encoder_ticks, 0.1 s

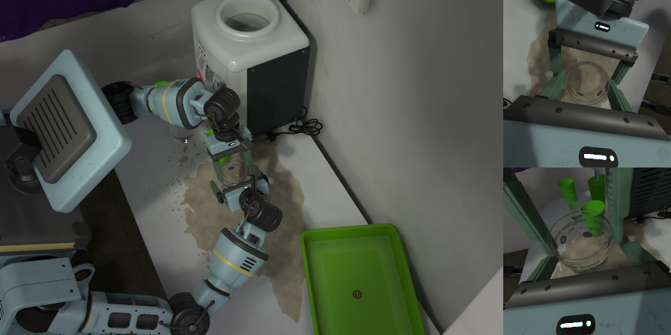R joints 94 22 -33 77 -82 81 -51, 629 -62 144, 1 89 -46, 100 -1 1, 110. L joints 128 -5 -63 47 -95 96 -39, 629 -70 187, 0 -32 -95, -100 1 0, 72. Torso joints 260. Camera 291 -871 1501, 24 50 -83, 91 -42 1
3120,2295,1667,2924,1111,2969,1462,110,3505,1995,1334,2586,963,3144,1609,72,260

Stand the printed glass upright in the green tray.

3124,2295,1665,2924,1109,2972,1466,71,3505,1995,1334,2586,964,3144,1610,63,260
